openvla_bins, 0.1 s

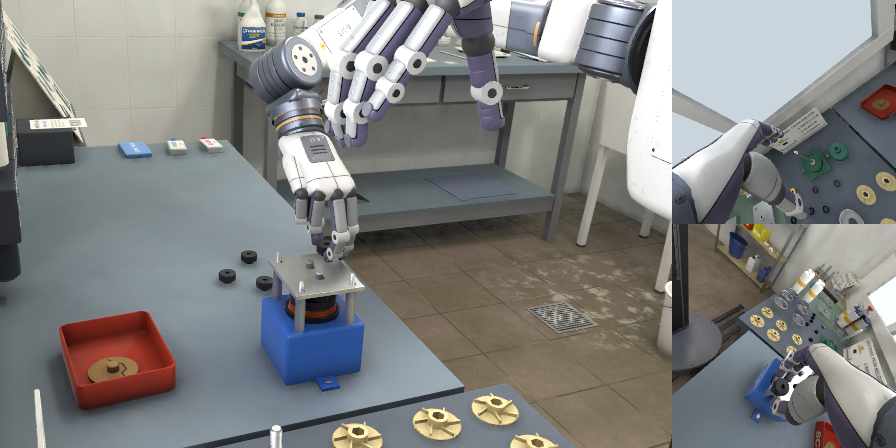R -12 23 904, -7 92 39, 48 37 -79, 30, tips 15 25 125, 24 70 126, 6 71 126, -10 40 59, -22 40 53. L 57 -72 485, -6 92 38, 92 -10 39, 96, tips 15 12 123, 21 -106 124, 4 -106 125, -13 -107 122, -28 -104 102. Base. Camera 505, 6 -92 -38

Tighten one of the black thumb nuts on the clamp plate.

128 129 128 131 90 112 79 128 128 128 128 128 128 128 128 128 128 128 128 129 127 132 128 128 128 128 128 128 255 128 128 128 128 128 128 128 128 128 128 128 128 128 128 128 128 128 128
